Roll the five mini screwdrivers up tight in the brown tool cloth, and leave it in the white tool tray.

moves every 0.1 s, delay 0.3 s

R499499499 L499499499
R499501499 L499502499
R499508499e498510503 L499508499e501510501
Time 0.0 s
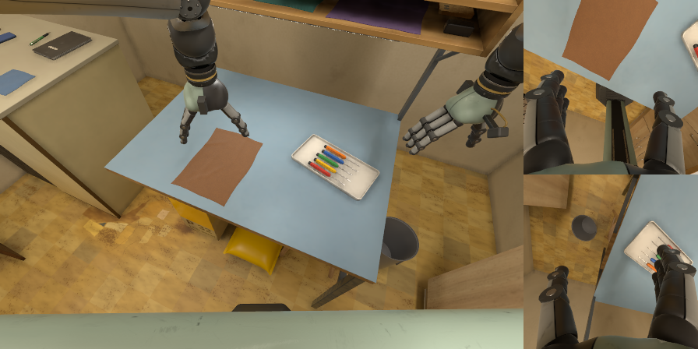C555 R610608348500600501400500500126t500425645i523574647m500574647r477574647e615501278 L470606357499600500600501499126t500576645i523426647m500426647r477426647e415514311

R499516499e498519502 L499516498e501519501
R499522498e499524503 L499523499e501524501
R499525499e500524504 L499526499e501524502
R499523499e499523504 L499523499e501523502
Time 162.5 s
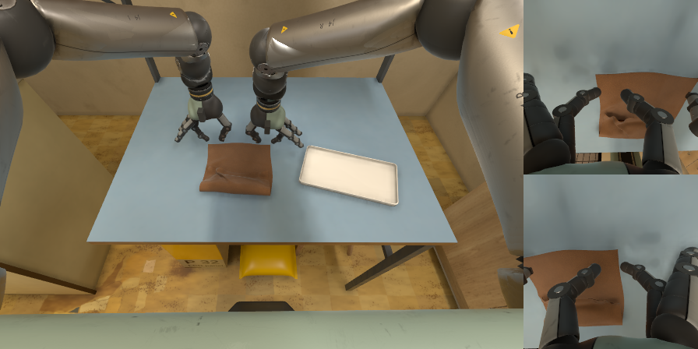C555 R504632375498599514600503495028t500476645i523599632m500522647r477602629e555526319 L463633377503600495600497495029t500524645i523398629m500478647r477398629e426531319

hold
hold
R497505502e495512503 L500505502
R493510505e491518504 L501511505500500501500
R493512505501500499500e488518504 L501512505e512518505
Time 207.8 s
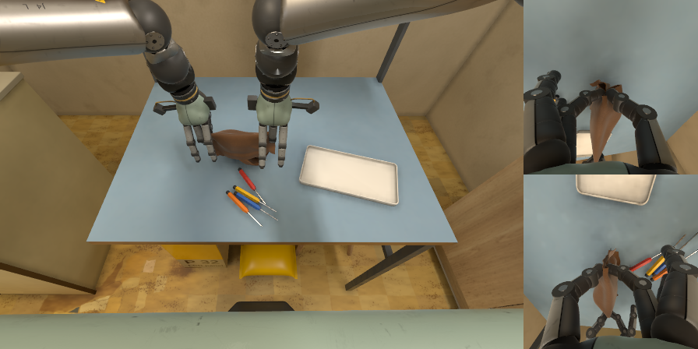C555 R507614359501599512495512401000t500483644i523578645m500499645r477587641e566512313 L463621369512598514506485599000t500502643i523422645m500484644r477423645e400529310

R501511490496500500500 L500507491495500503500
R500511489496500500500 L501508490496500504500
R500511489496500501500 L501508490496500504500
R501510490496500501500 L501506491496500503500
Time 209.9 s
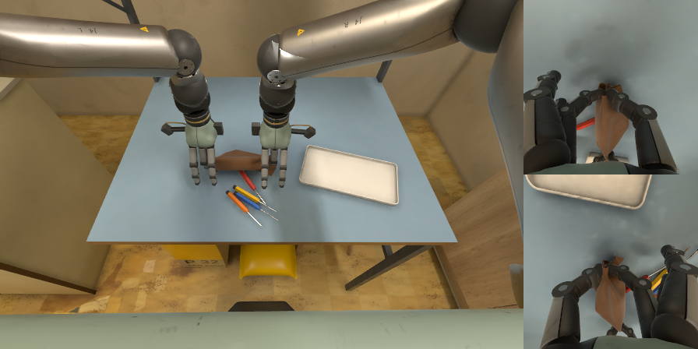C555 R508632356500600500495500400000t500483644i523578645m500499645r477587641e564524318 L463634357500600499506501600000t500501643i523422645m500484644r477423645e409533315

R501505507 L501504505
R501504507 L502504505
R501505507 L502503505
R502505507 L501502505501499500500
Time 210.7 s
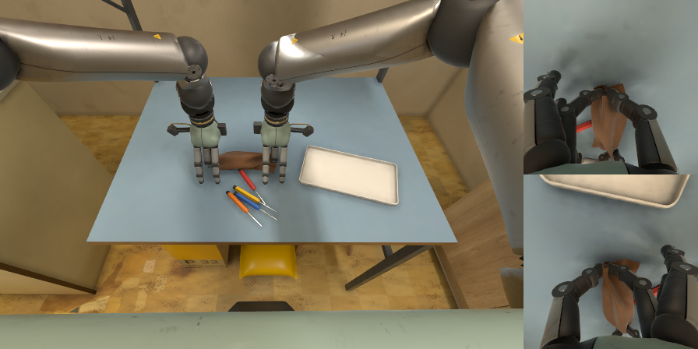C555 R509638363500600500495500400000t500483644i523578645m500499645r477587641e560529320 L464639362500600500505500600000t500501643i523422645m500484644r477423645e413535317

Rt500524488m500469476 Lt500479487i500499500m500533483r500499499
Rt500516493i500508496m500483487r500504497 Lt500491493i500491496m500522490r500491496
Rt500502499i500514492m500507499r500511492 Lt500511500i500486492m500505499r500481489
Rt500494501i500518489m500521502 Lt500521502i500479487m500495502r500481489
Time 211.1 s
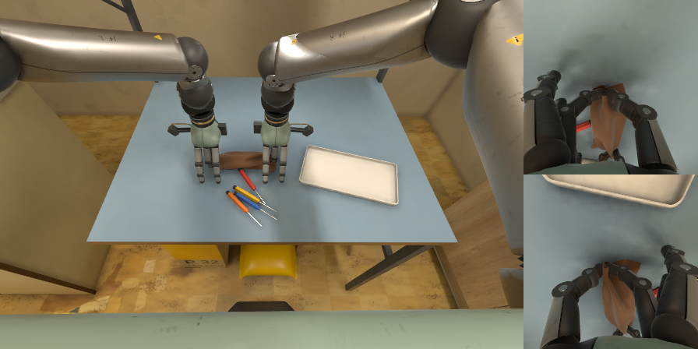C555 R509638363500600500495500400000t500483644i523578645m500499645r477587641e560529320 L464639362500600500505500600000t500501643i523422645m500484644r477423645e413536317

Rt500492501i500514491m500523502 Lt500522502i500482487m500492503r500484488
Rt500491502i500510493m500520502 Lt500519502m500490503r500490492
Rt500495501i500507495m500509501r500504496 Lt500509500m500495501
Ri500506495m500502500r500504496 Lt500503500m500499500
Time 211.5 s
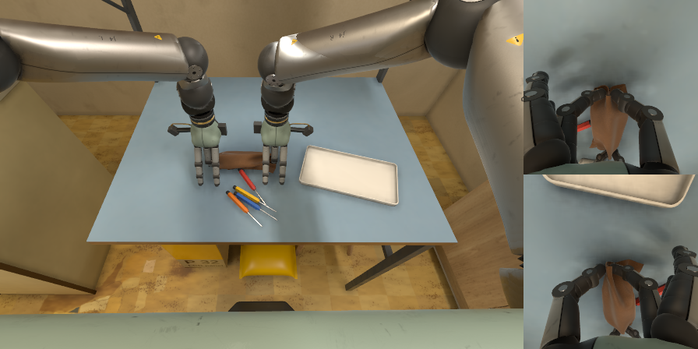C555 R509638363500600500495500400010t500483644i523592637m500510645r477595635e560529320 L464639362500600500505500600010t500512644i523405636m500484645r477405636e413536317

Ri500504497m500499500 Lt500499500i500497498
Rr500507494
Li500496496
Rr500504496 Li500498498
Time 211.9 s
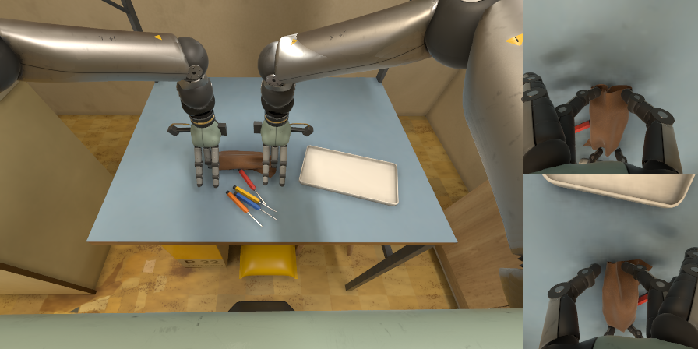C555 R509638363500600500495500400029t500476645i523601630m500523646r477597634e560529320 L464639362500600500505500600029t500525645i523401633m500478647r477397629e413536317

R501498499r500502498 L500498499
R503495498 L498495499
R505492498r500502498 L496492499
R505490499r500503497 L496490499
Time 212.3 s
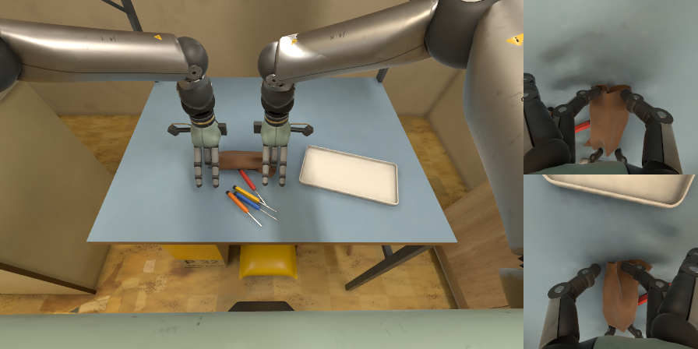C555 R509638363500600500495500400029t500476645i523603629m500523646r477602630e560529320 L464639362500600500505500600028t500524645i523398630m500478647r477397629e413536317

R505488499 L496488499
R506484498 L495484499
R506482498500498500500 L495481498499502500500
R505483497500495500500 L496483497499505500500
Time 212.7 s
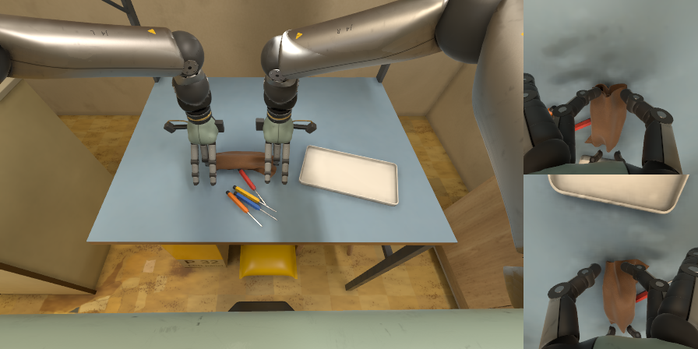C555 R511636363500600500495500400029t500476645i523603629m500522646r477600631e562527319 L462636362500600500505500600028t500524645i523398629m500478647r477397629e412534317

R504487495501491500500 L497487496500509500500
R502492494501486500500 L498492495500514499500
R500494493501483500500 L499494495499517499500
R500495493501482499500 L500495494499518499500
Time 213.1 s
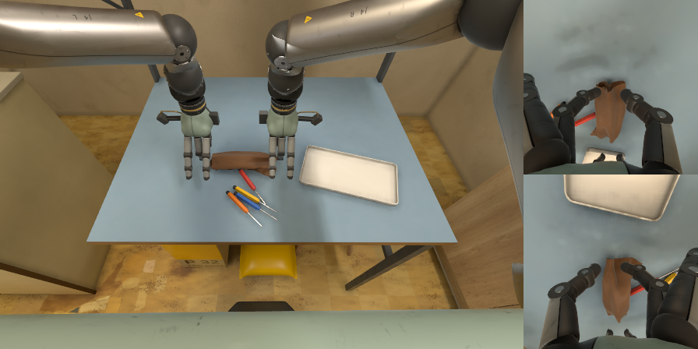C555 R513628362500600501500501400029t500476645i523603629m500522646r477600631e564523318 L460629362500600499510501599028t500524645i523398629m500478647r477397629e410530315

R500495493501482499500e496490496 L500495494499518498500
R500495493501482500500e498490496 L500495493499518498500
R500495492501483500500e503497499 L500495493500517499500
R500495492501483499500e505501500 L500495494500517499500
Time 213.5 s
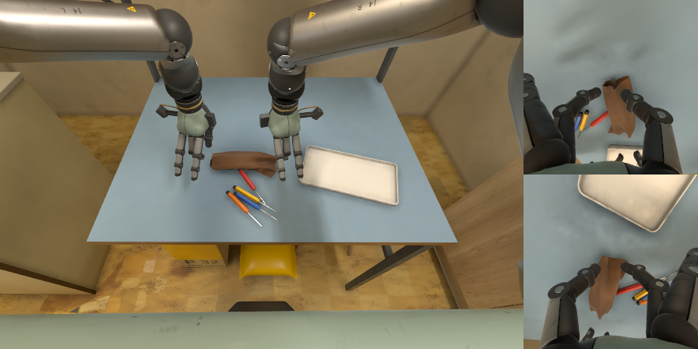C555 R513626360501600502525502403029t500476645i523603629m500522646r477600631e566519316 L460626360502600498535501594028t500524645i523398629m500478647r477397629e408527314

R500496492501482499500 L500495494499518499500
R500495493501482500500 L500496494499518498500e503493499
R499496493501482500500 L501497494499518498500
R498499493501482500500 L503499493499518499500
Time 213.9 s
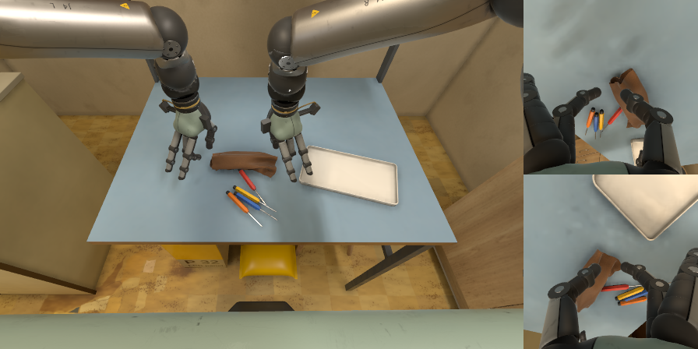C555 R513624357501600504547503412029t500476645i523603629m500522646r477600631e567516315 L460625358503600497556501583028t500524645i523398629m500478647r477397629e407525312

R497501493501482499500 L503501493499518499500
R496503493501483499500 L505503494499517498500
R495504492501483500500 L506504494500517498500
R495504493501482500500e500505502 L505505493500518499500
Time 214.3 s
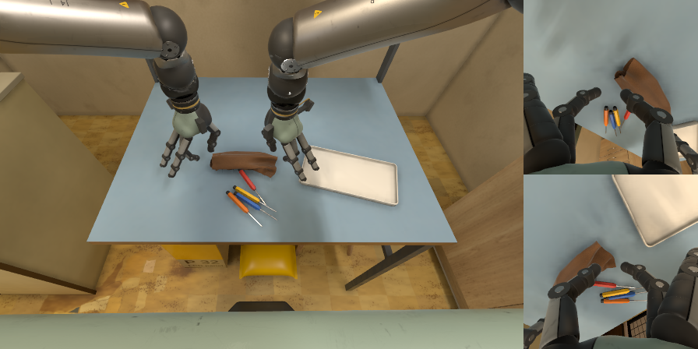C555 R512624355500600506572504431029t500476645i523603629m500522646r477600631e567513314 L460624355504600493579501562028t500524645i523398629m500478647r477397629e408522312

R494504493501482500500e501509504 L505504493499518499500
R495505493501483500500 L506504494499517499500
R495505493502482500500 L506505494499517498500
R494504492502482499500 L506505493499518498500
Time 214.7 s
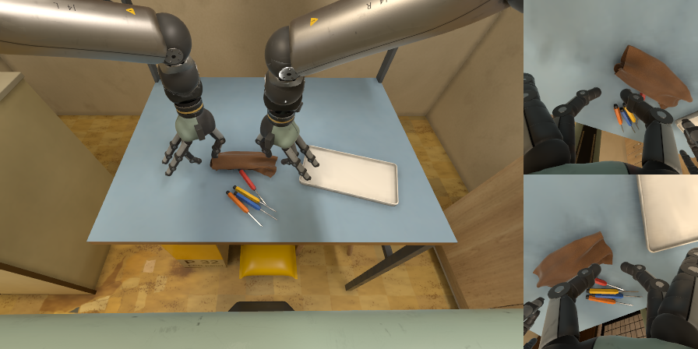C555 R510625352499600507588504453029t500476645i523603629m500522646r477600631e566513314 L462626353504600491592500539028t500524645i523398629m500478647r477397629e409522312

R494504492501482499500 L505505493500518499500
R495504493501482500500 L505504493500518499500
R496504494501485500500 L505503494499515499500
R498502496501492500500 L504502496499509499500
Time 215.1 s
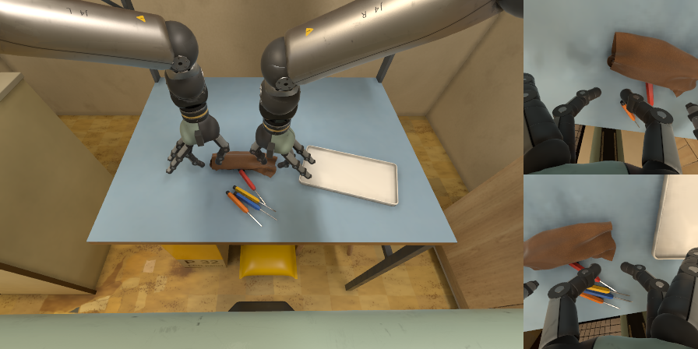C555 R507628349498600509597504478029t500476645i523603629m500522646r477600631e565514314 L464629350503599489599498513028t500524645i523398629m500478647r477397629e412522313

R499500498500497500500
hold
hold
R499503502500504500500t500503500m500498500r500502498 L502502505501502500500t500498500m500503500
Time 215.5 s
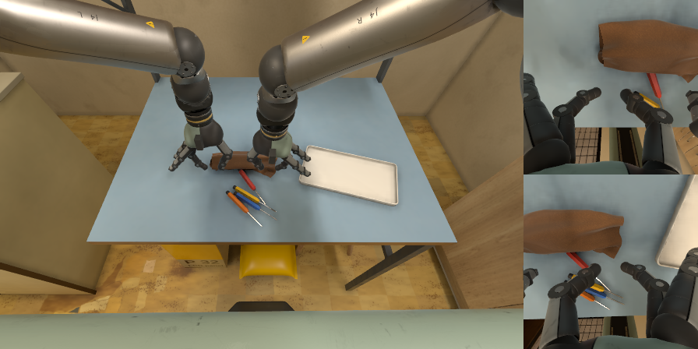C555 R505629347497599509600504496029t500476645i523603629m500522646r477600631e563513314 L466630349503599487600497495028t500524645i523398629m500478647r477397629e414521314

R497508505500507499500t500503499m500496499 L504506510501504501500t500496499i500501501m500506498e510512507
R496511506500508499500t500510497i500498502m500486496r500500499 L505508512500505501500t500498500i500499500m500501500e513515509
R496510505500508499500t500501500i500499500m500498500r500503497 L505508511500506501500t500496499i500501500m500505499
R498508503500505499500t500505499i500499501m500493498r500503498 L504507509501505501500t500499500i500500499m500499501
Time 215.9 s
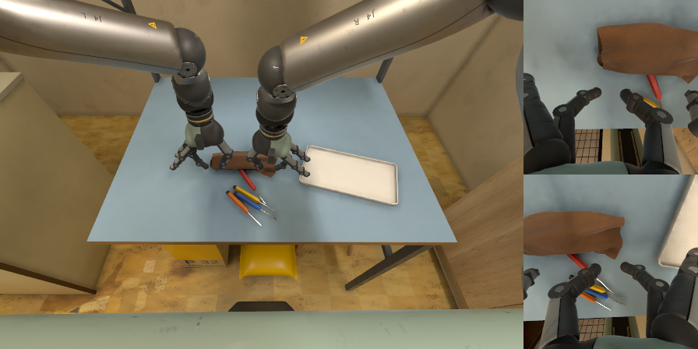C555 R505630348497600509600503494028t500476645i523603629m500522646r477600631e563514315 L466631350503599488600497493027t500523645i523398629m500478647r477397629e415522314

R499506500500503500500t500497501i500501499m500505502r500502498 L503507506501504501500t500500501
R500505500i500504497r500504496 L502506503t500501501
R500505500t500497501i500503498m500505502e501508503 L502505501t500501500i500498498
R500505499e502511504 L501506500
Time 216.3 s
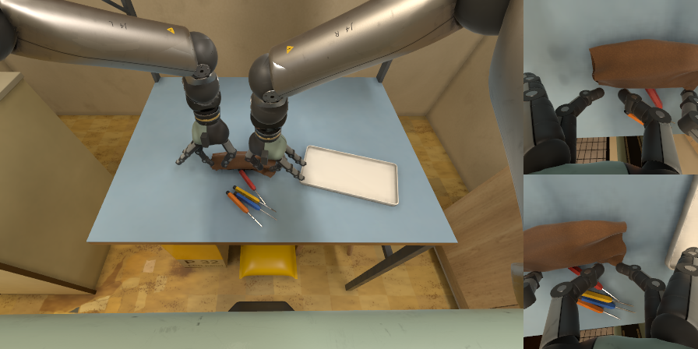C555 R503635350500600509599502483015t500482644i523600632m500515645r477599632e559518316 L468635355500599488599498485020t500520645i523401632m500482646r477397629e420526317

R500505499e503512504 L500506499
R501505499e501509503 L500506498i500498498
R501505499e499506502 L500505498
Re498505502 L500503498
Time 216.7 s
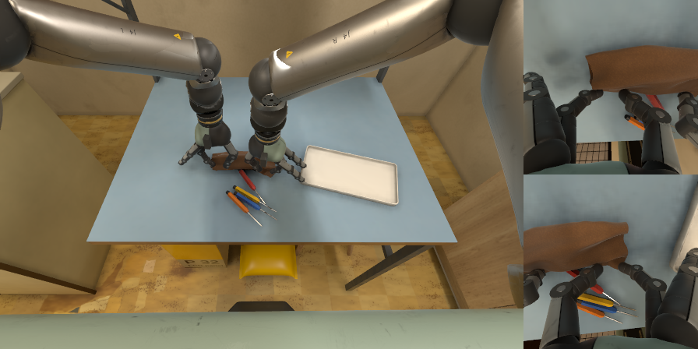C555 R503637350499600509598502482022t500479645i523603629m500519646r477602629e559521318 L469638356499599488599499484022t500521645i523402634m500481647r477397629e422528318

hold
hold
Lm500499500
hold
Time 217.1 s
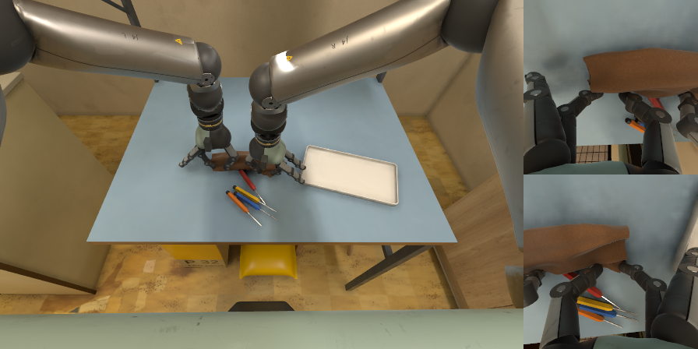C555 R503639350499600509598502482022t500479645i523602630m500519647r477602629e560524319 L468640356499599488599499484022t500521645i523404635m500482646r477397629e422529318

R500500499 Lm500498500
R500502499 L500501498m500498501
R500502499 L500502498
R500502500
R500503500 L500502499
Lm500498502
hold
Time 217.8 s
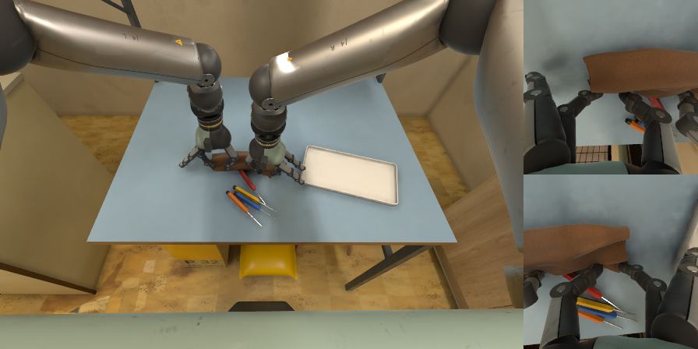C555 R503640351499600509598502482022t500479645i523602630m500519646r477602629e559524319 L468640356499599488599499484022t500521645i523404635m500481646r477397629e422529319

Lm500497502
Rm500501501
hold
Rt500501500m500500501 Lt500499500i500493494m500500501
Rt500504500m500496500 Lt500495500m500504501
hold
Rt500504500 L501503498m500504500
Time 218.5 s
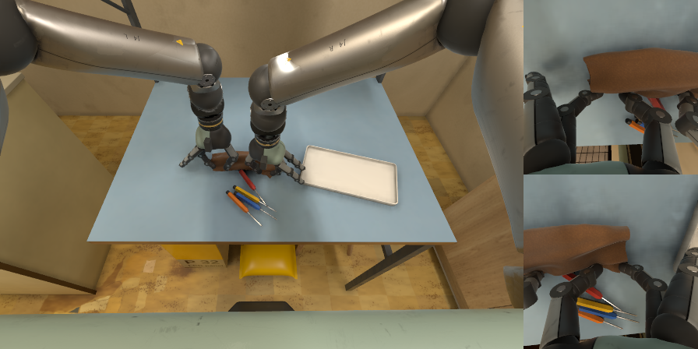C555 R503640351500600509598502482022t500479645i523602630m500519646r477602629e559525319 L468640356499599488599499484022t500521645i523404635m500481646r477397629e423530319

Rt500504500m500497501 Lt500495500m500499500
Rt500504500m500497501 L502502498t500495500
Rt500504500m500497501 Lt500495500
Rt500505500m500496500 Lt500495500
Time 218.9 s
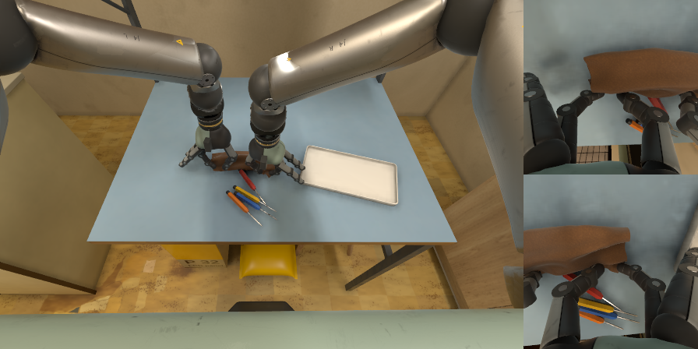C555 R503640351499600509598502482017t500482645i523602630m500516646r477602629e559525319 L468640356499599488599499484016t500517645i523399631m500484646r477397629e423529319

Rm500496500 Lt500495500m500499501
Rt500505500m500496500 L500502498t500495500m500499501
Rt500505500m500496500 Lt500495500
Rt500505500m500496500 Lt500495500
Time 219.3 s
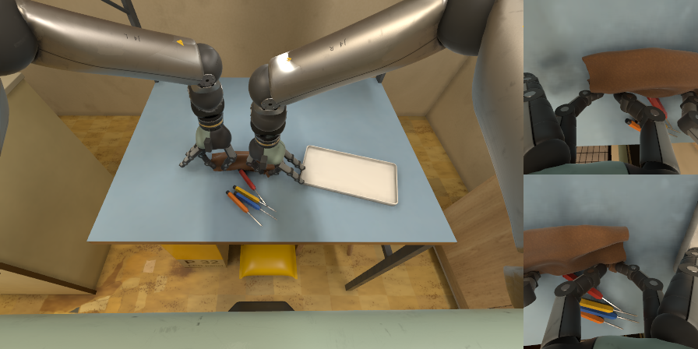C555 R503640351499600509598502482011t500485645i523602630m500514646r477602629e559525319 L468640356499599488599499484013t500513645i523399631m500482646r477397629e423530319

Rt500505500m500496501 Lt500495500
Rt500505500m500496501 L500503499t500494500
R503503498500500499500t500506500m500496500 Lt500498499
Rt500501500m500494500 L500502498t500490495i500500499m500515495r500502501
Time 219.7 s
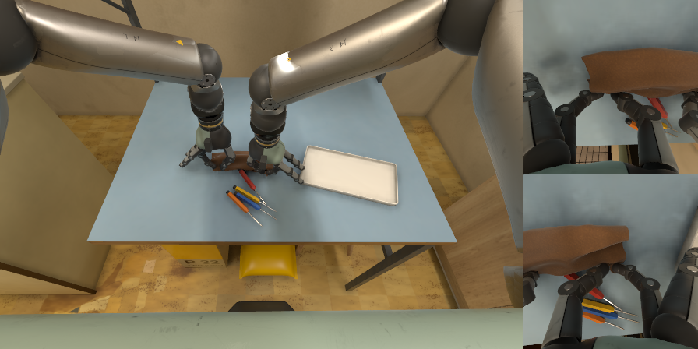C555 R503640351499600509598503482003t500489645i523602630m500509646r477602629e559525319 L469640356499599488599499484008t500508645i523399631m500482646r477397629e423530319

R502503499t500501499m500494499 Lt500481488i500503502m500529486r500504504
Rt500504499m500497499 Lt500475484i500506505m500537479r500506505
Rt500514494i500499500m500483491r500497502 L501502499i500506505r500506505
Rt500524488i500496503m500470481r500495504 Li500505503r500506505
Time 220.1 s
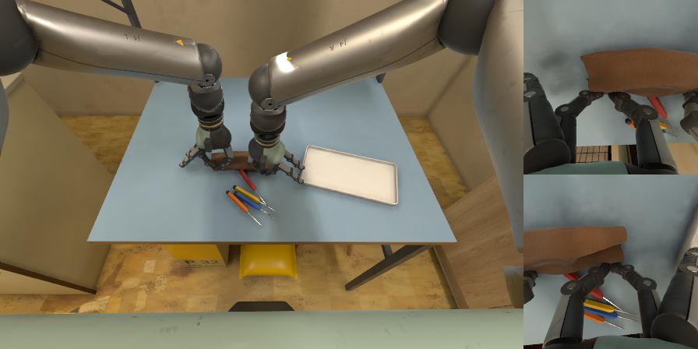C555 R503640351499600509598503482000t500490646i523602630m500508648r477602629e559524319 L468640356499599488599499484004t500504645i523399631m500483646r477398630e423530319

R502502498t500530482i500494505m500461471r500494505 Li500504503m500530483r500506505
R502502498i500494505r500494505 L500501499m500530482r500507505
Ri500496503m500462472r500494505 L500502499i500505503
R501503499i500496502m500463473r500494505 Li500502501
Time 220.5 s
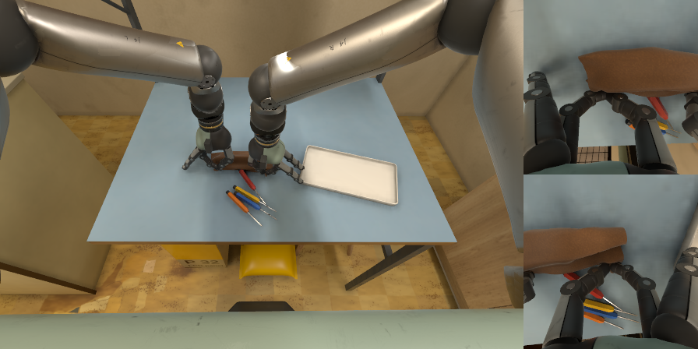C555 R503640351499600509598502482000t500490646i523598633m500506647r477600631e559524319 L469641356499599488599499484000t500500642i523408638m500490643r477404635e423530319

Ri500497502r500493504 Lr500503502
Ri500496503r500493504 Li500502501r500503502
Ri500493504r500493504 Li500504502r500503502
R501502499i500495503r500493504
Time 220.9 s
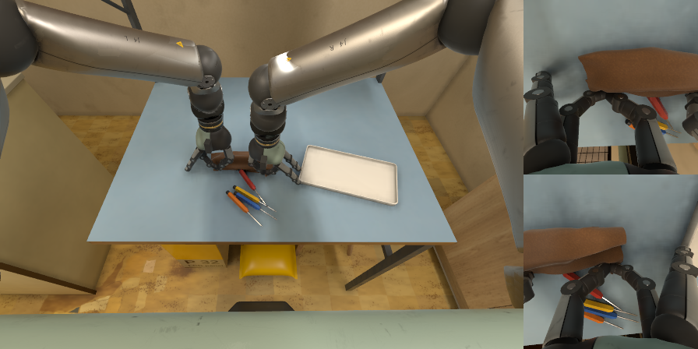C555 R503640351499600509598502482000t500491646i523592638m500505646r477594636e559524319 L469641356499599488599499484000t500500642i523413641m500489644r477411640e422530319

Ri500497502 Li500504502
Ri500494504r500494503 Li500504502
Rr500495503 Li500504502
Ri500495503r500495503 Lr500499499
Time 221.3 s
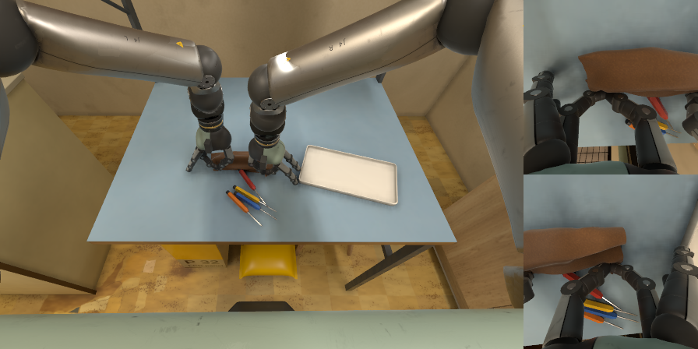C555 R503640351500600509598502482000t500491646i523591638m500505646r477586641e559524319 L469641356499599488599499484000t500500642i523415642m500489644r477414642e423530319

R501499500i500496502 L500499500i500503501
R501495501500499501500i500498501 L500495501500501499500r500500499
R501492501i500497501 L500492501i500503501r500502501
R501489501500499501500i500496502 L500489501m500532481r500504502
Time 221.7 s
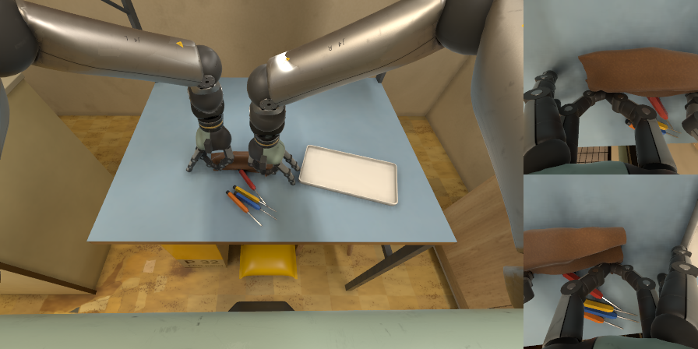C555 R503640351500600509598502482000t500491646i523588641m500505646r477580644e559524319 L469641356499599488599499484000t500500642i523418644m500489644r477414642e423530319

R501488502500498501500i500496502 L500487501500498500500r500505503
R502487503500497501500i500495502 L499487502500497499500r500504502
R502487504500497501500 L499487502500497499500r500503501
R502488504500497501500 L499488502500497499500t500504503i500476484m500497503r500479485
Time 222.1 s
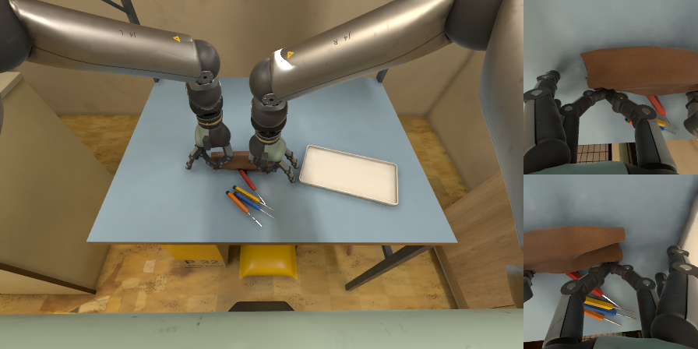C555 R503637351499600509599503484000t500491646i523584643m500505646r477578645e560522318 L469638356500599488599498483000t500500642i523422645m500489644r477416642e422528318

R501493502i500498501 L500492501t500502503m500500503
Lt500503502i500479486m500501502
Lt500503500m500505500
L500499499t500506500
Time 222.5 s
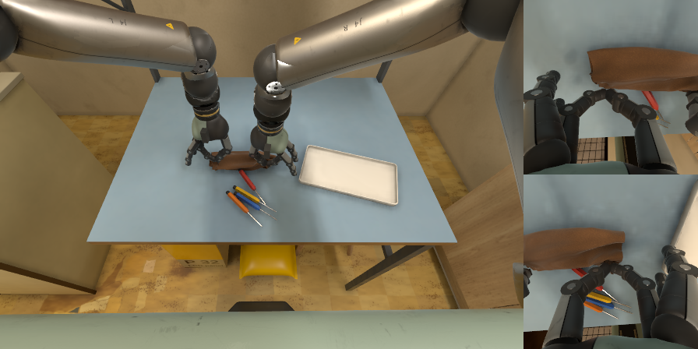C555 R504632353497600509599504488000t500491646i523579645m500505646r477578645e563519317 L468633357502599488599496487000t500500643i523418643m500489645r477417643e420526317

Lt500509500m500501500
Lt500511500m500496500
Lt500512500m500492500
Lt500511500m500491500
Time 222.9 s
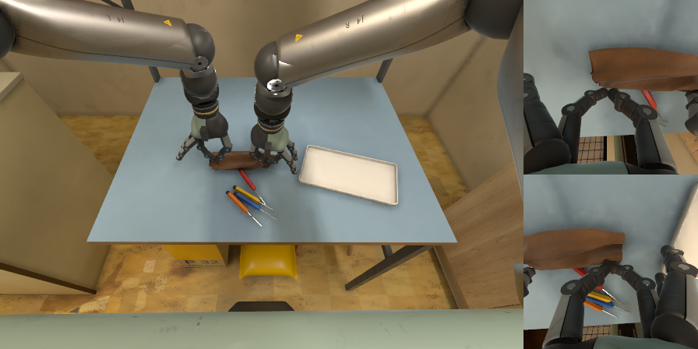C555 R504631354497600509599504488000t500491646i523578645m500505646r477578645e563519317 L468632358502599488599496488000t500505645i523397629m500489647r477398629e420526317

hold
hold
hold
hold
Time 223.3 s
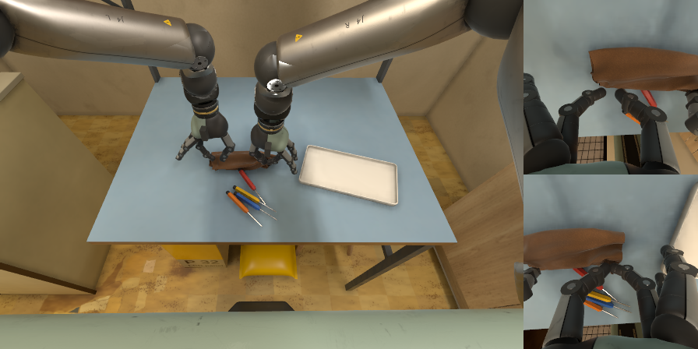C555 R504631354497600509599504488000t500491646i523578645m500505646r477578645e563519317 L468632358502599488599496488015t500517645i523397629m500484647r477398629e420525317

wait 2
L501501498500501501500
R500500498 L502503498500503502500
R500502497 L502505498500503502500
R499502497 L502507497
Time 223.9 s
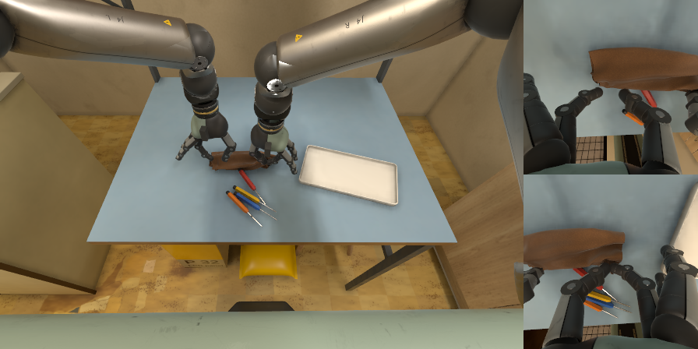C555 R504631354497600509599504488000t500491646i523578645m500505646r477578645e563519317 L468632358502599488599496488023t500521645i523397629m500481647r477398629e420526317

R499502498 L501507497500500501500
R499502498 L501507497
R500502497500500501500 L501506497501500501500
R500501497 L500506496
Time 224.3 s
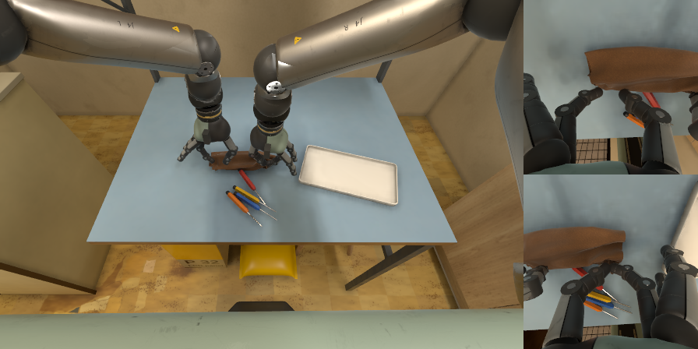C555 R503632353497600509599504488000t500491646i523578645m500505646r477578645e562520317 L469635357499599488599499485023t500521645i523397629m500481647r477398629e422527318

R499501497 L500505496500500501500
R499502497 L500505496500500501500
R499502498 L500505497500500501500
R500502498 L500505497500500501500
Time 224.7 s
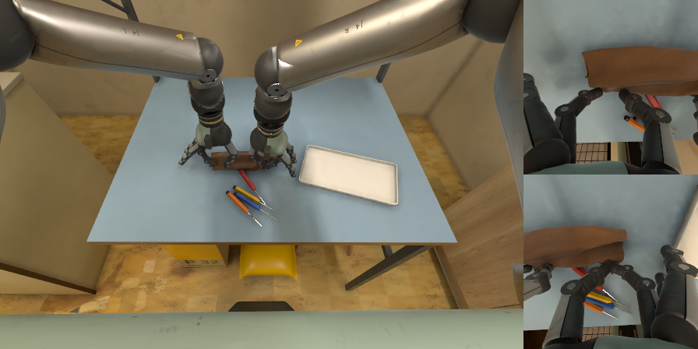C555 R503633353496600509599505488000t500491646i523578645m500505646r477578645e563520317 L469638356498599488599500485023t500521645i523397629m500481647r477398629e423528318

L501503497
hold
R500499499
L500500499
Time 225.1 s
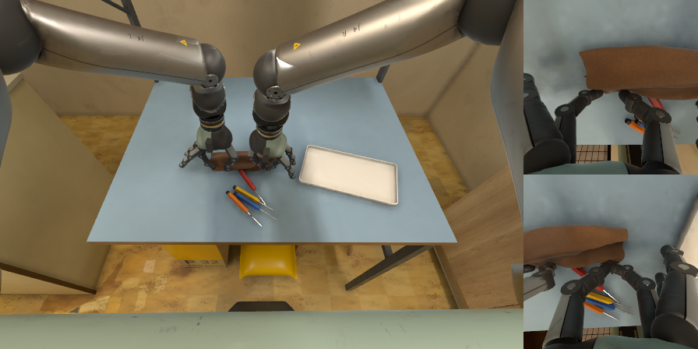C555 R503634352496600509599505488000t500491646i523578645m500505646r477578645e562521318 L469640355497599488599502485023t500521645i523397629m500481647r477398629e424529319

hold
L500501499
L500502498m500499500
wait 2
L500502499
Lm500499501
